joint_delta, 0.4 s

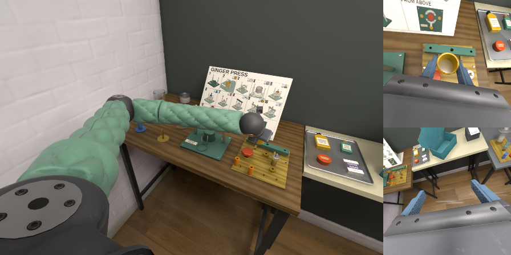R joints -19 62 66 137 -90 90 16, 464 -551 417, 74 20 -64, 21 -97 -6, 110. L joints 70 55 -80 119 -146 70 71, 808 232 116, 72 -1 -69, -1 -100 1, 44. Torso joints 726. Base. Head 41 35. Camera 126 55 616, 62 54 -58, 65 -76 -1

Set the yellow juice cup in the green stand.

R500501499499500500500500 L479619513569524434452496 B500500500
